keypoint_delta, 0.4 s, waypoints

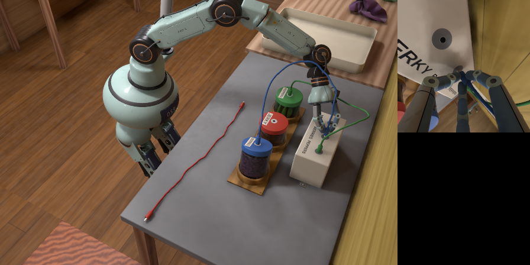R 443 946 947, 14 73 -66, 13 -68 -72, 12, tips 0 -15 147, 14 5 147, -12 3 146. Base. Camera 1106, 0 71 70, 100 0 0

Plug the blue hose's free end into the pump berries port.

R501508500500492492497509510t500500500i485497494m514498493 B500500500
